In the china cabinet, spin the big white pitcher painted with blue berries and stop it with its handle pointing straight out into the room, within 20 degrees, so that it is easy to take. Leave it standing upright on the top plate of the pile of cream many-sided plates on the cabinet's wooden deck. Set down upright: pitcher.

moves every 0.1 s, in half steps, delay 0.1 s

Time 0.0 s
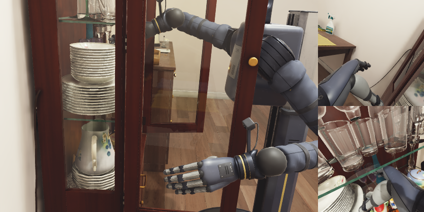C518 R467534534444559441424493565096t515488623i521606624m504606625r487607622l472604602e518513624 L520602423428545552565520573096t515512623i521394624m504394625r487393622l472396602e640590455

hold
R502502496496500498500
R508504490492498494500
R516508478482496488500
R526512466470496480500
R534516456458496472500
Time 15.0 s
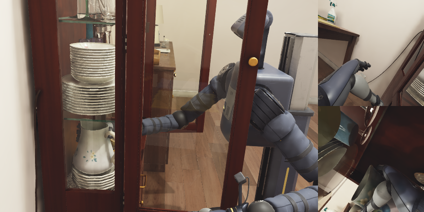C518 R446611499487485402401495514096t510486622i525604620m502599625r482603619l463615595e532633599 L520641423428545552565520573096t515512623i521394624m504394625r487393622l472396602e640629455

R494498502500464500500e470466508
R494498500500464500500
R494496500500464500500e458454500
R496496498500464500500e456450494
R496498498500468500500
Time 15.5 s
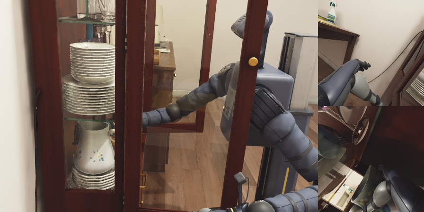C518 R446611499520485403402495481096t509486622i525604620m502599625r481603619l463615595e524624600 L520641424428545552565520573096t515512623i521394624m504394625r487393622l472396602e640629455

R498504498502474500500e470464484
R500510498502484500500
R500512502502494500500i502493502l501497503e490486496
R502512502i502491502e496494502
R502510502502500500500i502489502
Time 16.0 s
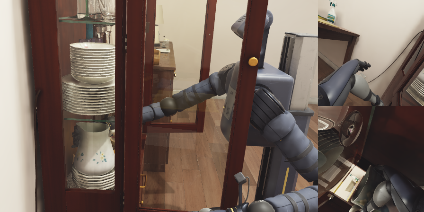C518 R446612499536486408407495465096t509487622i526604620m503600625r481604619l464613596e517616597 L520641423428545552565520573096t515512623i521394624m504394625r487393622l472396602e640629455

Rt495537503i502488502
Ri501487502
R500508502t494537503m500492500l499498502
R500510502t496518503i501494501m500496500r500494501l500499501
Rt500501500i500501500m500501500r500500501l500499500
Rt500499500i500502499m500502500r500502500l500501499
Rt499498499i500503498m500503500r500502500l500501499
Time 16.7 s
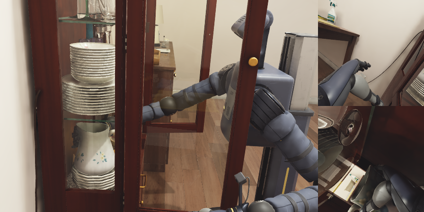C518 R446613499536486408407495465096t512485622i526605620m503601625r482605619l465613596e516615597 L520641423428545552565520573096t515512623i521394624m504394625r487393622l472396602e640629455

Rt498498499i500504498m500503500r500504499l499504496
Rt499494497i499511495m500511497r501509498l500509492
Rt502487493i497515493m500518491r503519490l499513486
Rt504482488i496516492m501524485r504520487l503511488
Rt508485488i497511493m501517487r504513490l503505494
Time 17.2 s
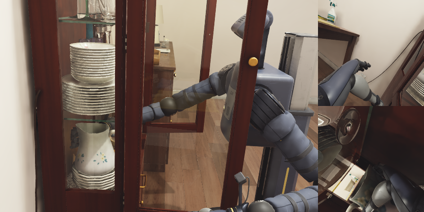C518 R446614499536486408407495465096t512474616i524619613m503617619r484620613l465623587e517616597 L520641424428545552565520573096t515512623i521394624m504394625r487393622l472396602e640629455

Rt507492493i498507496r503507494l503501499
Rt501496496i499504498
Ri499502499l501500500
R500500504t497500498
R498500508t497501499
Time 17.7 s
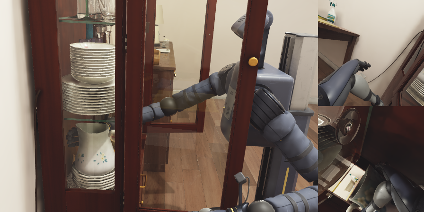C518 R446614499536486408407495465096t516463607i521629607m504630608r487631605l469625583e517616597 L520641424428545552565520573096t515512623i521394624m504394625r487393622l472396602e640629455

R494500518500502500500t499501500
R492498532500504500500
R498498546502512500500e514496552
R512496556502522502500e528500580
R534498554502530502500e546512590
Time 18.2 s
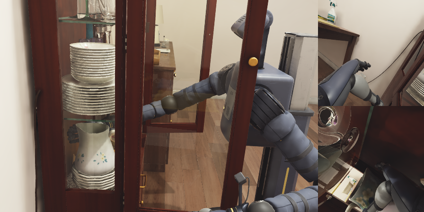C518 R445613507529487405404495471096t515464607i521629607m504630608r488631605l469625583e518615603 L520641423428545552565520573096t515512623i521394624m504394625r487393622l472396602e640629455

R552500540504534500500e562528582
R572500526504534498500t500500499
R588498516504532500500
R598498508502530500500
R602498502502526502500
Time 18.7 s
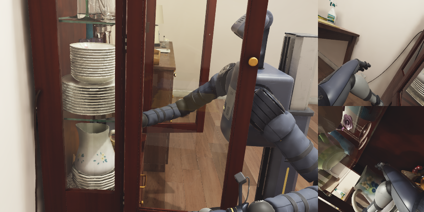C518 R462614516499491400400495501096t515464606i521629607m504630608r488631604l469625583e536625622 L520641424428545552565520573096t515512623i521394624m504394625r487393622l472396602e640629455

R604498498502522502500
R604496494500518500500
R602496492500514500500e594548480
R602498490500512502500e594538480
R596498490500510502500
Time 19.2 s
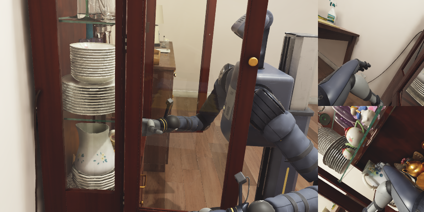C518 R488613515481493402402495519096t515464606i521629607m504630608r488631604l469625583e563642619 L520641424428545552565520573096t515512623i521394624m504394625r487393622l472396602e640629455

R586498490500508500500
R566498490
R542500494498502500500
R522500496
hold
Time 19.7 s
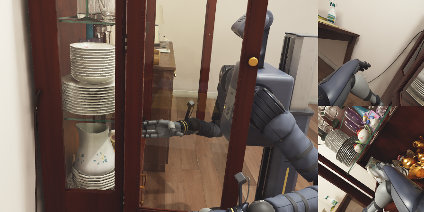C518 R506613513475493403403495525096t515464606i521629607m504630608r488631605l469625583e583648614 L520641424428545552565520573096t515512623i521394624m504394625r487393622l472396602e640629455

hold
R500500500
hold
hold
hold
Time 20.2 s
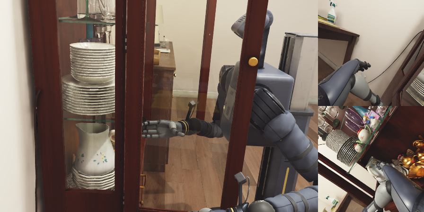C518 R506613512476493403403495525096t515464606i521629607m504630608r488631604l469625583e584648613 L520641424428545552565520573096t515512623i521394624m504394625r487393622l472396602e640629455

hold
hold
hold
hold
hold
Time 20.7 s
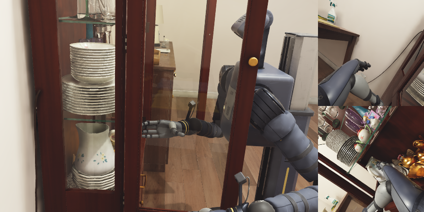C518 R506613512476493403403495525096t515464606i521629607m504630608r488631604l469625583e584648613 L520641424428545552565520573096t515512623i521394624m504394625r487393622l472396602e640629455

done
